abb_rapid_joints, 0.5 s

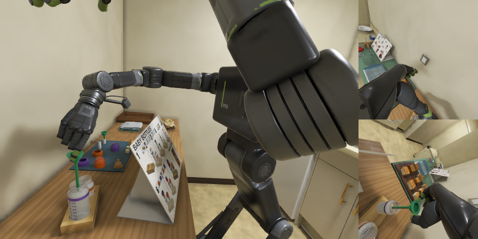R joints 91 15 -97 65 110 -45 -58, 597 37 1064, 37 2 -93, -5 100 0, 22, tips 15 21 125, 15 73 126, 6 43 71, -10 40 63, -21 39 57. L joints 87 35 -35 102 49 -103 107, 546 190 1404, 54 -61 -58, -69 -71 12, 96, tips 15 12 123, 21 -106 124, 4 -106 125, -13 -107 122, -28 -104 102. Torso joints 391. Base. Camera 474 530 1300, -33 -91 -26, -94 32 9
T_ROB_R: MoveAbsJ [91.4,14.9,-96.8,64.8,110.1,-44.9,-57.7], vmax, fine, tool0;
T_ROB_R: g_MoveTo 22.5;
T_ROB_R: Set_thumb [14.8,20.5,124.6];
T_ROB_R: Set_index [15.2,72.6,125.5];
T_ROB_R: Set_middle [6.0,43.4,70.8];
T_ROB_R: Set_ring [-9.6,40.4,63.0];
T_ROB_R: Set_little [-21.2,39.1,56.8];
T_ROB_L: MoveAbsJ [87.3,35.4,-34.7,102.1,48.9,-103.4,107.5], vmax, fine, tool0;
T_ROB_L: g_MoveTo 96.0;
T_ROB_L: Set_thumb [15.0,12.0,123.1];
T_ROB_L: Set_index [21.1,-105.6,124.2];
T_ROB_L: Set_middle [4.0,-106.2,125.3];
T_ROB_L: Set_ring [-12.6,-106.9,121.5];
T_ROB_L: Set_little [-28.1,-104.4,102.2];
Set_torso [391.1];
Set_base [0.0,0.0,0.0];

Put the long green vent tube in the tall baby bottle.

T_ROB_R: MoveAbsJ [83.1,13.4,-98.9,61.4,108.5,-38.3,-62.6], vmax, fine, tool0;
T_ROB_R: g_MoveTo 7.7;
T_ROB_R: Set_thumb [15.0,24.3,124.2];
T_ROB_R: Set_index [15.4,68.8,124.6];
T_ROB_R: Set_middle [5.9,43.4,70.8];
T_ROB_R: Set_ring [-9.7,40.5,62.9];
T_ROB_R: Set_little [-21.0,39.1,56.7];
T_ROB_L: MoveAbsJ [87.3,35.4,-34.7,102.2,48.9,-103.4,107.5], vmax, fine, tool0;
Set_base [-0.1,0.1,0.0];
